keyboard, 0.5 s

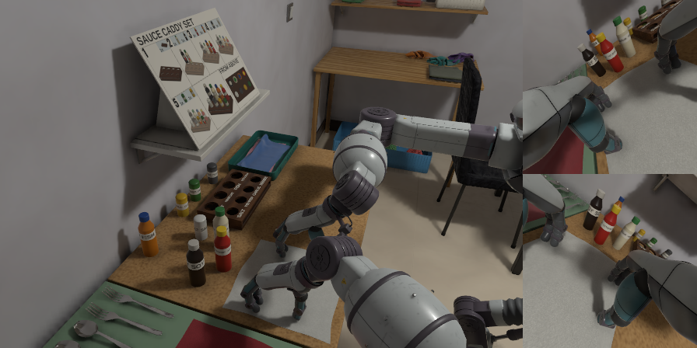R 106 748 772, -1 100 -1, -93 -1 36, 75, tips 21 11 153, 30 105 155, 6 106 154. L 38 748 598, 0 100 1, 94 0 -34, 74, tips 21 -10 153, 30 -105 154, 6 -105 154. Base. Camera 768, 0 53 85, 100 0 0

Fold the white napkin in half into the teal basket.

R> a3 w1 x18 thumb 0 4 0 index 0 -6 0 middle 0 -5 0 L> a3 w1 x10 thumb 0 -5 0 index 0 6 0 middle 0 5 0
